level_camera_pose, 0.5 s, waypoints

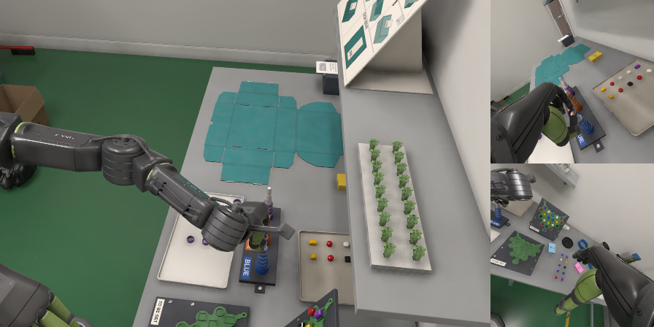R -271 579 279, 0 100 0, 95 0 -30, 96, tips 15 -12 123, 21 106 124, 4 106 125, -13 107 122, -28 104 102. L 50 784 582, 22 97 6, -20 10 -97, 6, tips 17 -31 107, 18 -60 108, 6 -43 69, -10 -41 61, -21 -40 56. Base. Camera 913, 1 69 72, 100 -1 0
R432645320500600500595500470096t500500500i500500500m500500500r500500500l500500500 L512696395522597506480510403006t500500500i500500500m500500500r500500500l500500500 B500500500

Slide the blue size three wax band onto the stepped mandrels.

L513701395522597509480513403002t500498499i500502498
